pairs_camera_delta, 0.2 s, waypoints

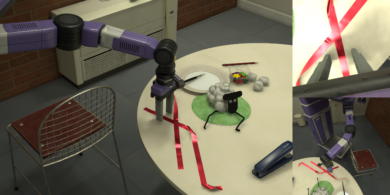R 68 61 1538, 1 82 57, -62 45 -65, 50. Camera 1684, 0 -82 -57

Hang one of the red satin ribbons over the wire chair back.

position x=+0 y=+4 z=+4
